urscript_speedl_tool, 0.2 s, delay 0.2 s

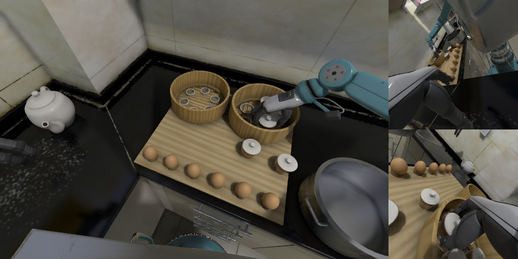R 246 461 357, 0 100 0, -98 0 20, 49, tips 15 15 124, 21 79 125, 4 78 125. L -391 324 138, 0 100 1, -97 0 -26, 96, tips 15 12 123, 21 -106 124, 4 -106 125. Base. Head 6 54. Camera 535, 0 81 58, 100 0 0

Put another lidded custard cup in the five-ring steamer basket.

speedl(in_tool([-0.001, 0.001, 0.045, 0.00, 0.00, 0.00]), a=5) # right
rq_move(164) # right
set_thumb([0.000, 0.000, 0.000]) # right
set_index([0.000, 0.000, 0.000]) # right
set_middle([0.000, 0.000, 0.000]) # right
speedl(in_tool([0.000, 0.000, 0.000, 0.00, 0.00, 0.00]), a=5) # left
rq_move(0) # left
set_thumb([0.000, 0.000, 0.000]) # left
set_index([0.000, 0.000, 0.000]) # left
set_middle([0.000, 0.000, 0.000]) # left
set_base([0.000, 0.000, 0.00])
set_head([0.00, 0.00])
